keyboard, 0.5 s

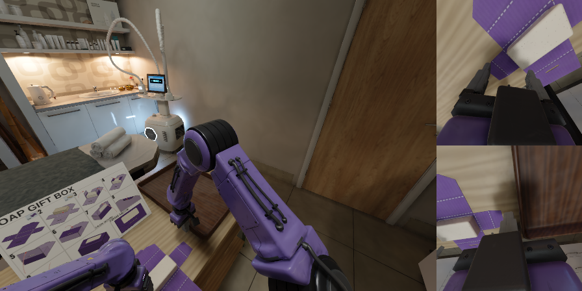R -141 647 423, 0 100 0, 59 0 81, 0. L -257 646 206, 0 100 1, 100 0 1, 78. Base. Camera 709, 0 49 87, 100 0 0

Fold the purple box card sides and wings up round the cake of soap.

L> a29 f3 s40 q29
